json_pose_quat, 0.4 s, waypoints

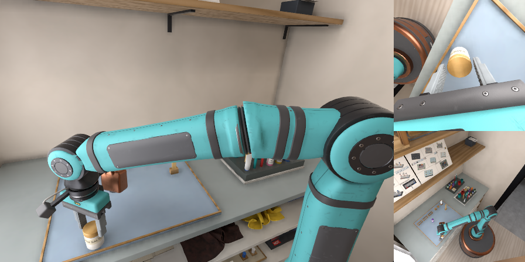R 381 467 72, 0 0 -100, 70 71 0, 55. Camera -88 405 557, 81 -41 -42, -43 -90 5
{"arm": {"position": [0.381, 0.467, 0.072], "rotation": [0.002, 0.380, 0.925, 0.000], "gripper": 0.055}}

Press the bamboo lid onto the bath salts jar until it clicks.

{"arm": {"position": [0.382, 0.467, 0.089]}}
